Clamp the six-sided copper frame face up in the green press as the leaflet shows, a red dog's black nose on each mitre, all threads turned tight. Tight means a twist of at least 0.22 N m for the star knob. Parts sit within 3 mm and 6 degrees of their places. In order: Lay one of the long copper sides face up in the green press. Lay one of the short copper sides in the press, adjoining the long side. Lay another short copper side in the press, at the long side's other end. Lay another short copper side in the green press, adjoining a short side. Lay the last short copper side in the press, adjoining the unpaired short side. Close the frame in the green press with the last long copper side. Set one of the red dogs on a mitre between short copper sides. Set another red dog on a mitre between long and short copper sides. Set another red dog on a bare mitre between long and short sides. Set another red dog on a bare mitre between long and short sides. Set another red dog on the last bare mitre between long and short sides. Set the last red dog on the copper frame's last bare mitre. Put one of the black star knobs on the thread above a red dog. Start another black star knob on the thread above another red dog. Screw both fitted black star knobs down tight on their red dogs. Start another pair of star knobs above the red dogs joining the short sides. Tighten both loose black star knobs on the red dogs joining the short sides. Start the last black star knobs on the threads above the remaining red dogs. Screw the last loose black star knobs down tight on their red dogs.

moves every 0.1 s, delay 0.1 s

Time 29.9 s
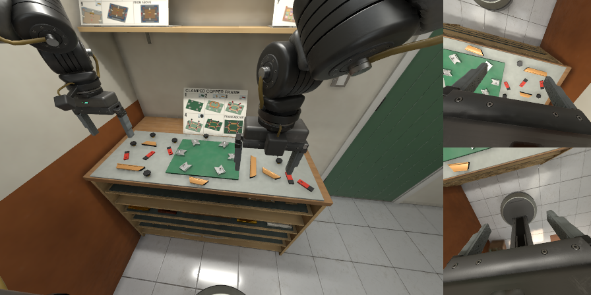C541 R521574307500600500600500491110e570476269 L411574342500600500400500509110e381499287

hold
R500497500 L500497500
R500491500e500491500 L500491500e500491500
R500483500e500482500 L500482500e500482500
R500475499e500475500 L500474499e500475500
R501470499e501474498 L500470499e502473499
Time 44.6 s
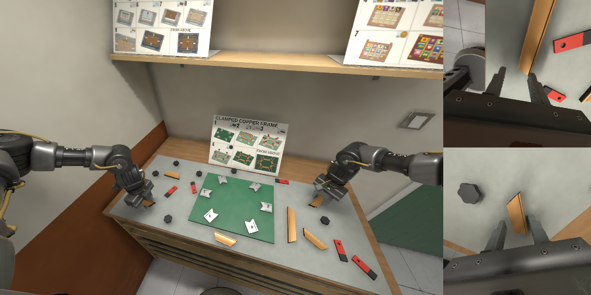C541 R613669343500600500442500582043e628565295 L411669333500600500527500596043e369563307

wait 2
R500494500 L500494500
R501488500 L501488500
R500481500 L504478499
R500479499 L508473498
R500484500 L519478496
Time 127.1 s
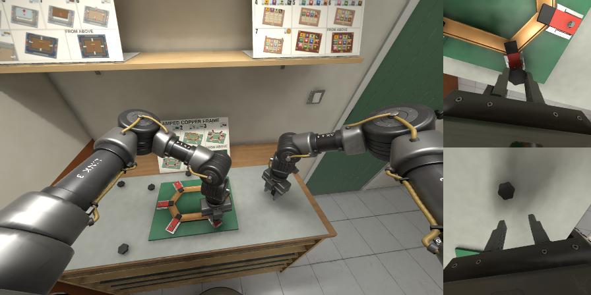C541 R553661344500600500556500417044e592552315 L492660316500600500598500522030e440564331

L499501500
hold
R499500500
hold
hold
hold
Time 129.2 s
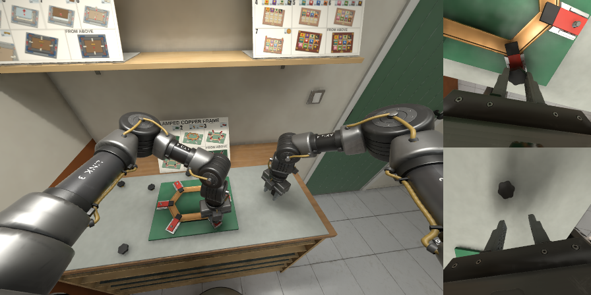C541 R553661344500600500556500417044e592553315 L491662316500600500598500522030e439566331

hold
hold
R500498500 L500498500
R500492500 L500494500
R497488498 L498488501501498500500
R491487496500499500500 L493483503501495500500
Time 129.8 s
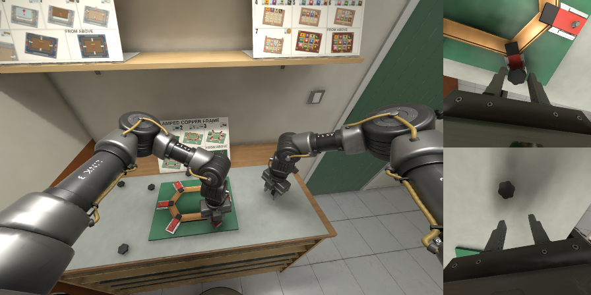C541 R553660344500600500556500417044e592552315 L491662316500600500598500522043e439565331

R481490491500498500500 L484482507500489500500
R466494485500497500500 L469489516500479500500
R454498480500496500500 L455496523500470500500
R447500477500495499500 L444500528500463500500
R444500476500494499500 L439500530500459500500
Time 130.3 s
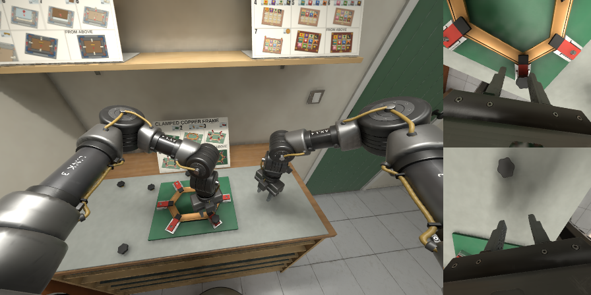C541 R539656338500600500559500419044e582550318 L478656322500600500586500551043e420561331

R444500476500494500500 L439500530500458500500e439498488
R448500476500495500500 L440500531500458500500e443496485
R454500478500496500500 L441500531500458500500
R462499482500496500500 L440500532500458500500
R475500489 L439500531500458500500
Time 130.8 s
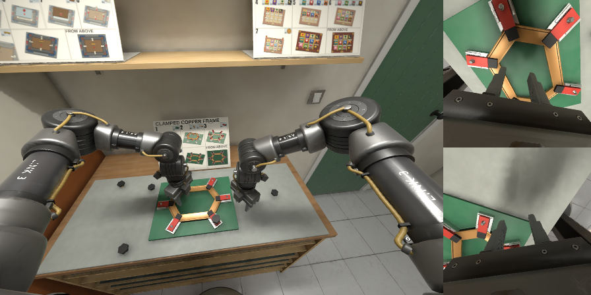C541 R514656326500600500566500425044e563551320 L449656337500600500532500595043e393561323

R487500494 L438500531501458501500
R496500498 L440500531501458501500
L442499531500458501500e475499485
L443499530500460500500e479499487
L448502527500464500500
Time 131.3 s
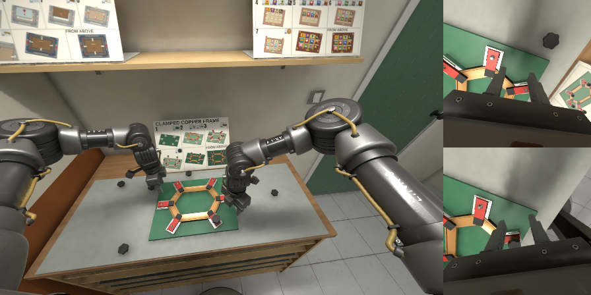C541 R510656324500600500567500426044e560551320 L419656352500600499463501593043e378561314

L458510520501472501500
L473518513501481501500
L487524507
L497524503500497500500
L501519500
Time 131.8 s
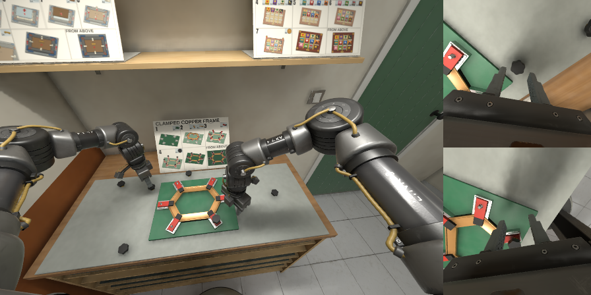C541 R510656324500600500567500426044e560551320 L404663359500600500433500574043e377567313

R500500500 L501511499
L500504500
hold
hold
hold
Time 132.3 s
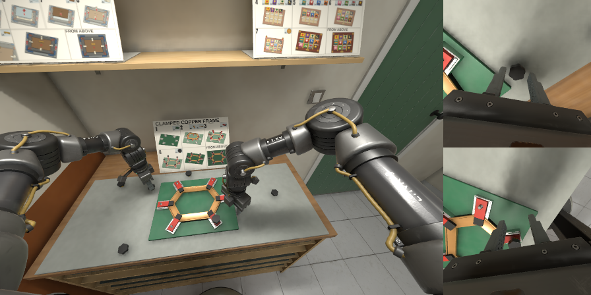C541 R510656324500600500567500426044e560551320 L404667359500600500433500574043e378569313

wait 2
L500501500
L501503501500501500500
L502505501
L502506501
L501506501
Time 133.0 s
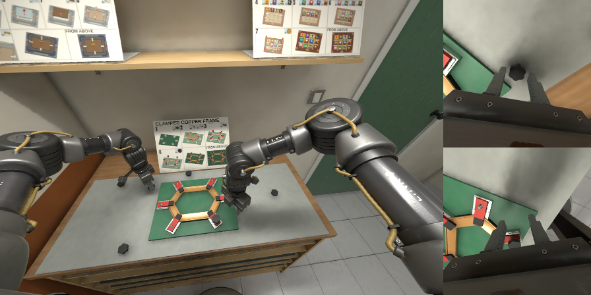C541 R510656324500600500567500426044e560551320 L405668359500600500434500575043e378569313

L500505501
L500505500
L500505500
L500506500
L500505500
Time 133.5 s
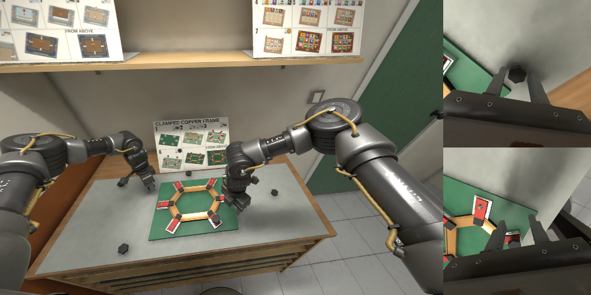C541 R510656324500600500567500426044e560551320 L405671360500600500434500575043e379571314

L500504499
hold
hold
L500499500500500500483
hold
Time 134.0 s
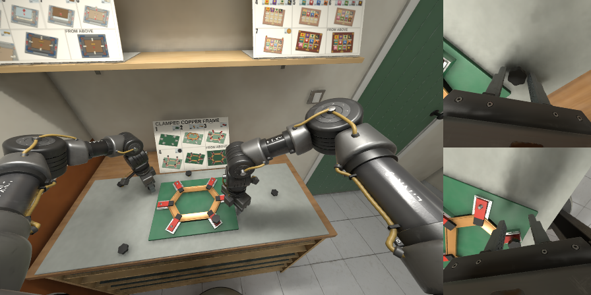C541 R510656324500600500567500426044e560551320 L405672360500600500434500575043e379572314

hold
L500500500
hold
L500500500500500500495
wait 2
R498500499 L500496500
R493500497 L501489500
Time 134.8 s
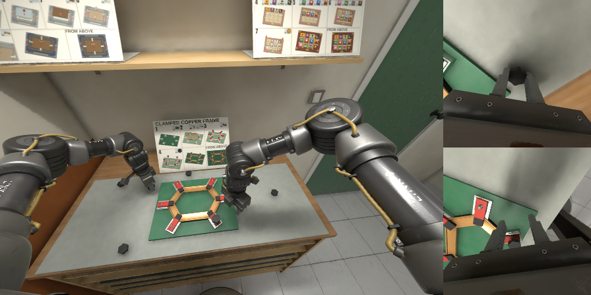C541 R510656324500600500567500426044e560551320 L405672360500600500434500575030e380572314

R483500492 L503474500500498500500
R472500487 L509463500500494500500e497477500
R464500483 L523459501500482500500
R463500483 L539465502500470500500e516480512
R470500487 L554478504500459500500e529486519
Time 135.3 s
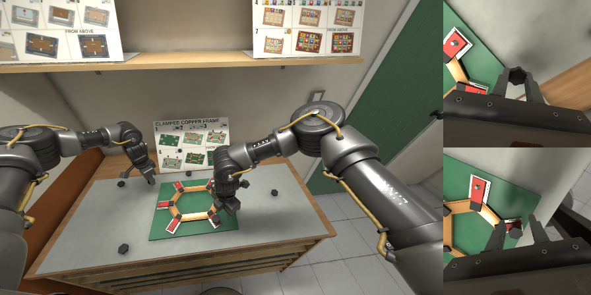C541 R497656318501600500567500426044e548553319 L413657360500600500419500559030e381564315

R480501491 L562489505500453500500e539489524
R491504496500500501500 L559498504499456501500e541499520
R497506498 L550502503500462500500e534504516
R500505499 L531510501500475500500e522512509
L515515501500487499500e513512506
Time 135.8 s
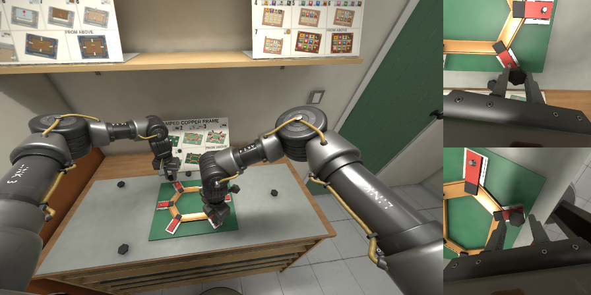C541 R491658315500600500567500426044e542555318 L435655362499600500400499501030e394562323

L504515500e506510502
L501512500e502508500
hold
L501502500
hold
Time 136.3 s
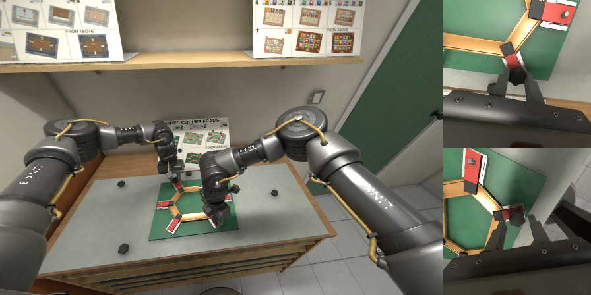C541 R491658315500600500567500426044e543555318 L438661362500600499400500495030e398566325

R500500500
hold
R499501500
R500503500 L501500500
R500505500 L502500500
R500505499 L502501500
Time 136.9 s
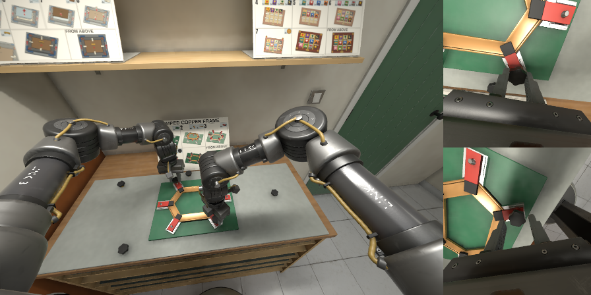C541 R491658316500600500567500426044e543556318 L438661362500600499400500495030e398566325

R500505499 L501502500
R500505500 L500503500
R500505500 L500504500
R500505500 L500505499
R500505500 L500505499
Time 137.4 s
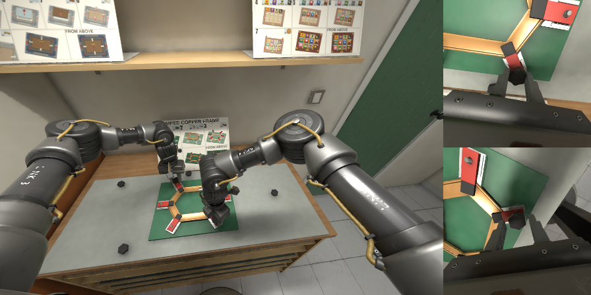C541 R491661316500600500567500426044e542558318 L439662363500600499400500495030e399567325

R500506500
hold
R500502500500499500500
R500500500
R500500500500500500460
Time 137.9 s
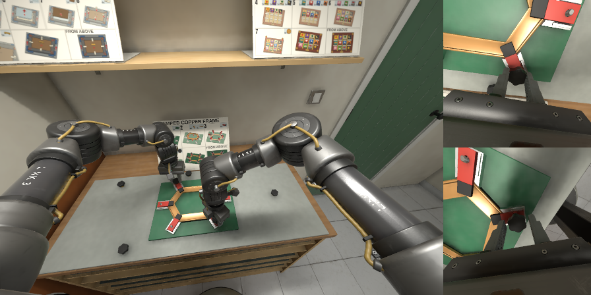C541 R491663316500600500567500426044e542559318 L438663363500600500400500495030e399568325

R500500500500500500460
R500500500500500500460
R500500500500500500469
hold
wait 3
R500500500500509500500 L500501499500509500500
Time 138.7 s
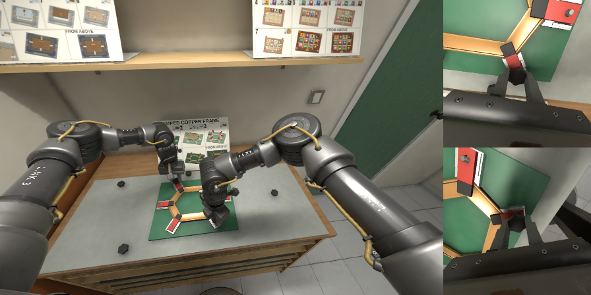C541 R491663316500600500568500426030e542559318 L438663363500600500400500495030e399568325

R500500500500521500500 L500501499500521500500
R500500500500539500500 L500501499500540500500
R500500500500554500500 L500501499500555500500e505487503
R500500500500564500500 L500501499500564500500
R500500500500567500500 L500501500500567500500
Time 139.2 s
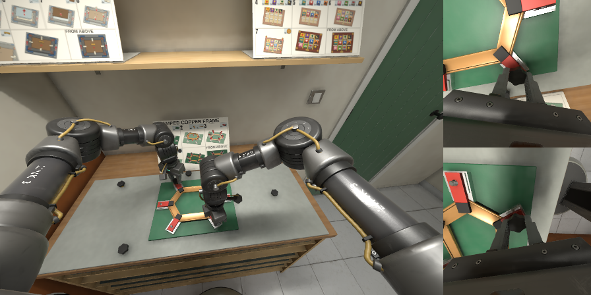C541 R491663316500600500518500402030e544565318 L438663363500600500413500549030e400564326

R500500500500567500500e505514500 L500501500500567500500
R500500500500566500500 L500501500500567500500
R500500499500567500500e502506500 L500501500500568500500
R500500499500567500500e501504500 L500501500500567500500
R500500499500567500500e499498500 L500501500500567500500e503496501
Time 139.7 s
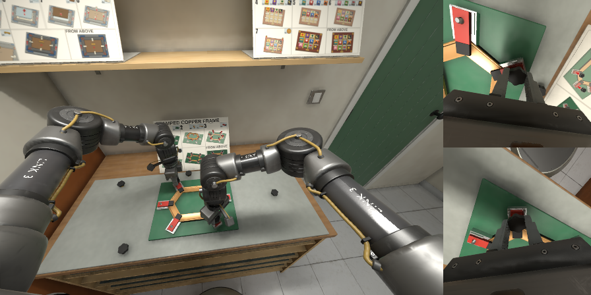C541 R491663316500600500427500432030e546570318 L438663363500600500495500600030e402559326

R500500499500566500500e500502500 L500501500500566500500e501500501
R500500499500567500500e499498500 L500501499500567500500e498502500
R500500499500567500500e501502500 L501501499500567500500e500502500
R500500499500568500500e499498500 L501501499500568500500e499502500
R499500499500567500500e500500500 L501501499500567500500e500502500
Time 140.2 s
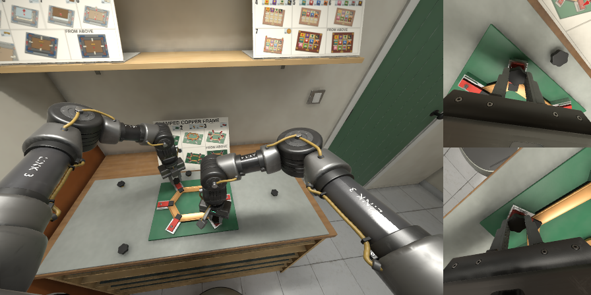C541 R491663316500600500411500546030e546570318 L438663363500600500592500539030e403558326

R499500499500566500500e499498500 L501501499500566500500e500501500
R499500499500567500500e500501500 L501501499500567500500e500502500
R499500499500568500500e499499500 L501501499500568500500e499501501
R499500500500567500500e499500500 L500501499499567500500e501501501
R499500500500566500500e499499500 L500501499499567500500e501502501
